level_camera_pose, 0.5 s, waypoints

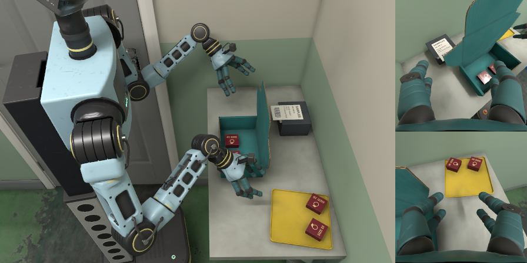R 137 926 545, 69 71 -17, -25 1 -97, 62, tips 19 -39 131, 19 39 131, -19 39 131, -19 -39 131. L 112 834 921, 61 64 -46, -59 -1 -80, 112, tips 19 66 131, 19 -66 131, -19 -66 131, -19 66 131. Base. Camera 1051, -4 77 64, 100 5 0
R534731386569571483475501403062t500500500i500500500m500500500r500500500 L528708480561564454441499420112t500500500i500500500m500500500r500500500 B500500500

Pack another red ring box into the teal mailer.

R581743359559568457441500419063t500501500 L528708480561564454441500419112
